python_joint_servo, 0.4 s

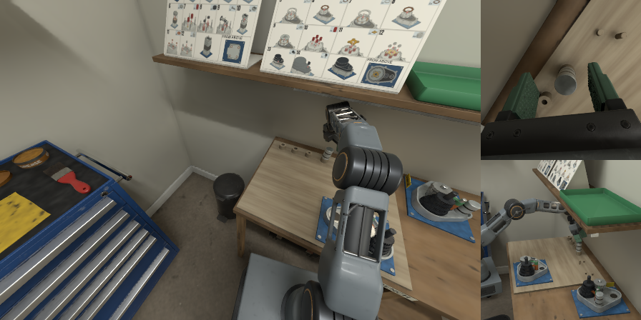R joints 1 45 59 -22 62 -119, 689 -75 930, 26 -34 -90, -81 -58 -1, 64. Torso joints 379. Base. Camera 17 189 1408, 67 19 -72, 28 -96 0
arm.servo_j([0.018, 0.777, 1.024, -0.390, 1.089, -2.069])
arm.gripper.move(0.064)
torso.move(0.379)
base.move(0.000, 0.000, 0.000)

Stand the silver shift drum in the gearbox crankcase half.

arm.servo_j([0.021, 0.791, 1.050, -0.397, 1.054, -2.061])
arm.gripper.move(0.050)
